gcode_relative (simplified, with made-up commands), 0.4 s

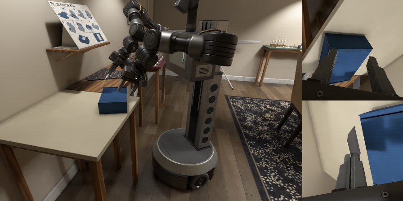R 575 -15 943, 61 -17 -77, -75 20 -63, 0. L 543 251 924, 38 -41 -83, 89 -7 44, 50. Base. Camera 709 1022 1242, -33 -84 -43, -93 36 1

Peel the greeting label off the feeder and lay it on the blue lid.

T1 G91 G1 X-8.8 Y34.2 Z8.2 A0.4 B1.1 C0.4 S0.0
